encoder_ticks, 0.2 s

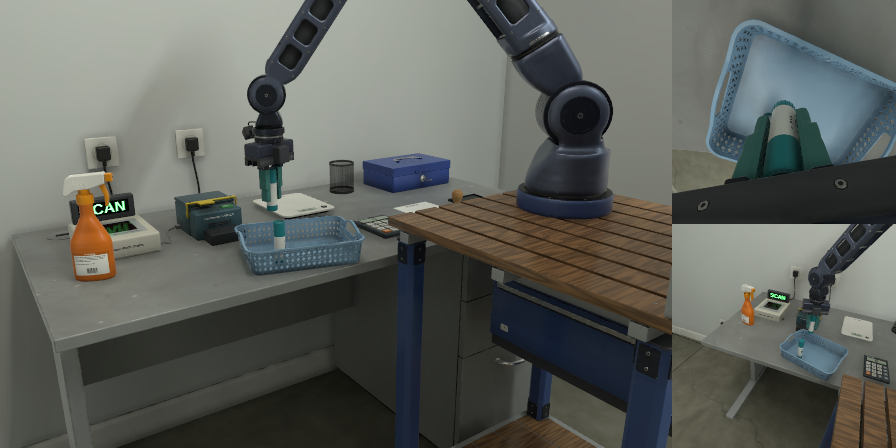R joints -48 33 9 113 -8 35 42, 514 453 142, 0 0 -100, 34 -94 0, 24. Camera -647 1028 464, 80 -52 -29, -54 -84 -1
1502,2424,2145,3329,1958,2444,2521,24

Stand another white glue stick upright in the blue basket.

1500,2431,2144,3329,1956,2438,2522,0
